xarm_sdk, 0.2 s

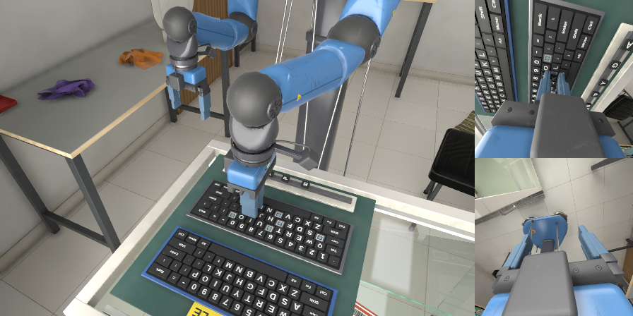R 438 -176 1017, 1 0 -100, 0 -100 0, 94. L 648 157 1032, 0 0 -100, -99 -16 0, 15. Base. Camera 978 360 1485, -62 -44 -66, -56 83 -2
right.set_servo_cartesian([437.5, -175.5, 1016.8, 180.0, -0.6, 0.1])
right.set_gripper_position(850)
left.set_servo_cartesian([648.3, 157.1, 1032.1, 179.9, 0.0, -81.1])
left.set_gripper_position(136)
base.move(0.0, 0.0, 0.0)

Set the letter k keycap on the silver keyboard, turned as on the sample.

right.set_servo_cartesian([437.4, -175.5, 1016.8, 180.1, -0.5, 0.0])
left.set_servo_cartesian([648.5, 157.2, 1025.9, 179.9, 0.0, -81.0])
left.set_gripper_position(117)
base.move(-0.1, 0.0, 0.0)
